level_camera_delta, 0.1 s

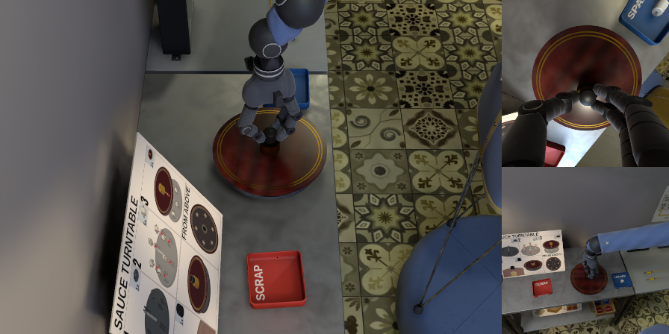R 26 1319 1198, 1 100 0, 90 0 44, 19, tips 0 -20 176, 15 22 178, -15 21 177. Base. Camera 1422, -1 77 64, 100 1 0

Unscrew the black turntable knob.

R499499499500449501485t500528486i500475490m500480492 B500500500
